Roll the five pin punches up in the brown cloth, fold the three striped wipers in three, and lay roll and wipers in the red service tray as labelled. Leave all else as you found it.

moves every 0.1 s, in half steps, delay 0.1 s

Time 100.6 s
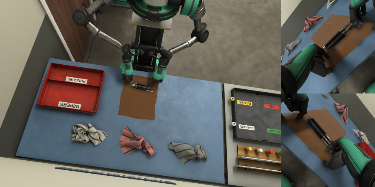C569 R502814401500600500512500401030t515524624i521569625m504570626r488570622l472572610e425741462 L547814395499600499536501593017t515475624i515431625m506456574r490460566l478461560e625774468

R489506496 L501508498498500499500
hold
R494506498
Lt500501501
Rt498499501
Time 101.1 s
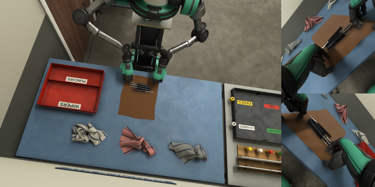C569 R502814401500600499512499401030t516525624i521569625m504570626r488570622l472572610e425738459 L547815395499600498535502593017t515475624i515431625m506456574r490460566l478461560e625774468

Rt498501501i500498500m500498500r500498500l500497500 Lt500498501i500501501
Rt499504499i500497499m500498499r500494500l500493500 Lt500497500i500502500
Rt500514496i500492498m500495498r500493500 L501506498t501487497i501512497m500500497r500500498l501500498
Rt501520494i500489497m500494498l500495500 L501506496t500499500i499501500m501500500r499500500l501500500
Rt501515496i500492498 Li499498501m500500501
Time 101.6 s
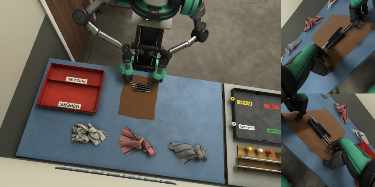C569 R502814401500600499512499401021t516530623i521565624m504567624r488565622l472566610e425737459 L547815395500600498535502593011t515472624i516435625m506457574r490460566l479461559e625774468

Rt500505499i500497500m500498500r500498500l500498500 Lr500500501l500500501
Rt499497502i500501501m500499501r500497500l500498500 Lt500506501
Rt499494502i500502501l500497500e502470475 Lt499506501
Rt499493502i500502501r500497500e508440452 Lt499506501
Rt499494502i500502501l500498500e515424439
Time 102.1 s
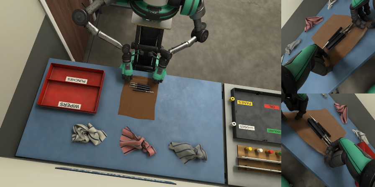C569 R502815401500600498512499401008t516538622i521560624m504563624r488560622l472562610e426731454 L547815394499600498535502593012t515472624i515433626m506457574r490460566l479461560e625774468

Rt499495502i500502501m500500501e518434449 Lt500505501
Rt499495502
Lt500505501
Rr500499500l500499500
hold
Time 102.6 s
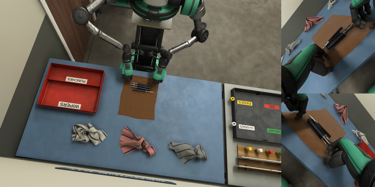C569 R502815401500600499512499401012t516534623i521561625m504563625r488558622l472560610e428723448 L547815394499600498535502593014t515474624i515433626m506457574r490460566l479461560e625774468

R502504501e508490488
Re515472476
R500502500
Re508488490
Rt500497501
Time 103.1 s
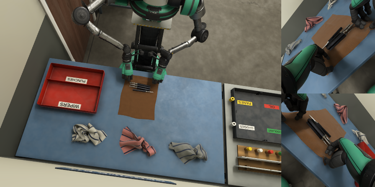C569 R502814400500600499512499401013t515534623i521561625m504563625r488557622l472559610e430719445 L547815394499600498535502593014t515474624i515433626m506457574r490460566l479461560e625774468

hold
hold
Rt500499500i500499500m500499500 Lt500498500i500503500
R500504500t500504499i500497499m500498499 Lt501494499i501507499m500500499r500500499l500500499
Rt500508498i500495499m500497499 L500506500t500497500i500502500m500499500r500499500l501500500
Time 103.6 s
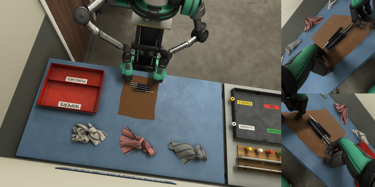C569 R502815401500600499512499401013t515534623i521561625m504562625r488557622l472559610e430718444 L547815394499600498535502593013t515473624i515434626m506457574r490460566l479461560e625774468

Lt501493498i501506498m500500499r500500499l500500499
Rt501508497i500496499m500497499r500499500l501499500 Lt500499500i499500500m500500501r500500501l500500501
Rt501511496i500494498m500495499 Lt500499500i500503500m500501500r500501500l500501500
R500502500t501508497r500498500l500498500 L501504498t501492498i501509497m500500498r500500498l500500499
Rt501505499i500495499 Lt500501501i500501500m500499500r500499500l501500500
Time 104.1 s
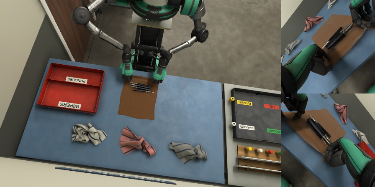C569 R502815400500600499512499401001t516542621i521557624m504560624r488557622l473559610e430718445 L547815394500600498535502593006t515469623i515439625m506457574r490460566l479461560e625774468

Rt500504499i500496499 Lt501493498i501506498m500500499r500499499l500499499
Rt500502500m500498500r500499500l500499500 Lt501488496i502510496m500500497r500500497l501500497
Rr500499500l500499500 Lt502484495i503516494
Rm500498500 L499500497499500502500t501487495i502512495m500500497r500500497l501500497
R500504500t500501500r500499500l500499500 L499500497t501489496m500500497r500500497l500500498
